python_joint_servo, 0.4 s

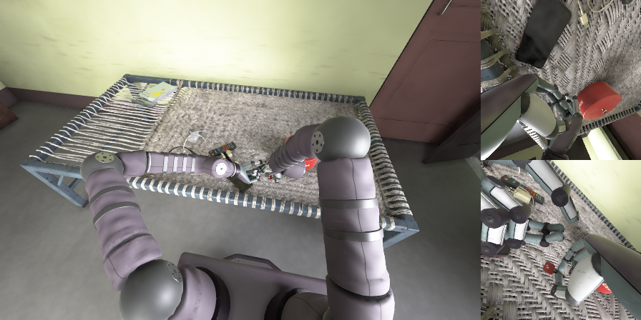R joints -27 56 -16 104 22 -12 -25, 623 -54 469, 2 1 -100, 95 30 2, 0, tips 17 31 121, 17 50 122, 7 38 66, -9 36 58, -23 35 52. L joints 49 66 46 108 125 -6 -39, 612 9 566, 53 -85 0, -1 0 100, 16, tips 15 -27 139, 24 -58 141, 6 -58 141, -9 -32 70, -22 -32 63. Torso joints 226. Camera 49 15 1266, 63 11 -77, 18 -98 0
right.servo_j([-0.477, 0.975, -0.287, 1.816, 0.378, -0.210, -0.430])
right.gripper.move(0.000)
right.move_thumb(0.017, 0.031, 0.121)
right.move_index(0.017, 0.050, 0.122)
right.move_middle(0.007, 0.038, 0.066)
right.move_ring(-0.009, 0.036, 0.058)
right.move_little(-0.023, 0.035, 0.052)
left.servo_j([0.848, 1.152, 0.798, 1.878, 2.174, -0.105, -0.674])
left.gripper.move(0.016)
left.move_thumb(0.015, -0.027, 0.139)
left.move_index(0.024, -0.058, 0.141)
left.move_middle(0.006, -0.058, 0.141)
left.move_ring(-0.009, -0.032, 0.070)
left.move_little(-0.022, -0.032, 0.063)
torso.move(0.226)

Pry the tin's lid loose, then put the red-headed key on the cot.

right.servo_j([-0.407, 0.869, -0.350, 1.819, 0.353, -0.115, -0.428])
right.move_thumb(0.017, 0.037, 0.119)
right.move_index(0.018, 0.044, 0.119)
left.servo_j([0.676, 1.118, 0.688, 1.857, 2.190, -0.008, -0.569])
left.move_index(0.023, -0.058, 0.140)
left.move_middle(0.006, -0.058, 0.140)
left.move_ring(-0.009, -0.033, 0.070)
